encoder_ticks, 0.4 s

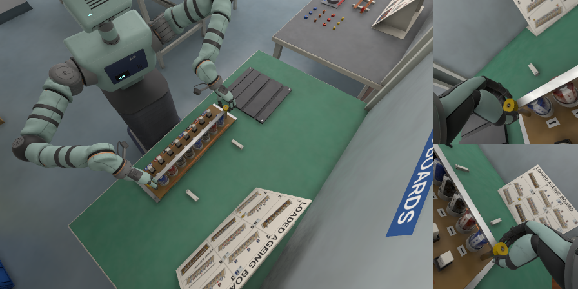R joints 84 67 -53 96 97 -74 42, 643 -201 100, 0 0 -100, 89 47 0, 24, tips 13 21 105, 20 58 105, 5 57 105. L joints 139 73 -124 122 90 -78 130, 554 239 100, 0 0 -100, -89 -46 0, 24, tips 13 -20 105, 20 -56 105, 5 -56 105. Torso joints 120. Base. Camera 989 -126 832, -38 26 -89, 62 78 -3
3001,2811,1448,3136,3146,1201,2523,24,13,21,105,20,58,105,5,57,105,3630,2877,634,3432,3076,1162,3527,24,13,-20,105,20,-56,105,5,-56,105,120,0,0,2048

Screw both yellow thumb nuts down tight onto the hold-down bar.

3007,2813,1439,3147,3126,1193,2576,5,15,44,97,18,42,101,5,48,101,3622,2892,642,3437,3059,1182,3486,5,15,-43,96,19,-42,101,5,-46,101,120,0,0,2048
